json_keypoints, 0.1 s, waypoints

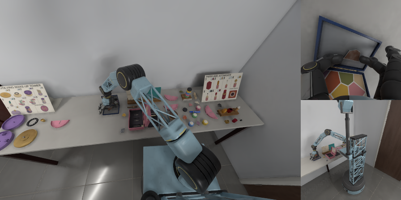R 646 599 814, -5 15 -99, -37 92 16, 43, tips 0 -33 158, 30 106 170, 0 33 160, -30 106 170. Base. Camera 16 200 1703, 63 -3 -78, -5 -100 0
{"arm": {"points": [652.6, 580.6, 932.4, 658.0, 569.6, 808.9, 634.6, 627.6, 818.9], "thumb": [0.0, -33.5, 157.7], "index": [30.3, 105.9, 170.4], "middle": [0.0, 33.2, 160.4], "ring": [-30.3, 105.8, 170.4]}, "base": [0.0, 0.0, 0.000]}

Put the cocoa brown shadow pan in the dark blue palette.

{"arm": {"points": [653.5, 580.9, 932.0, 659.8, 567.9, 808.1, 634.7, 630.0, 818.9], "thumb": [0.0, -37.0, 157.8], "index": [30.3, 105.5, 170.6], "middle": [0.0, 35.5, 161.3], "ring": [-30.3, 105.5, 170.7]}, "base": [0.0, 0.0, 0.001]}
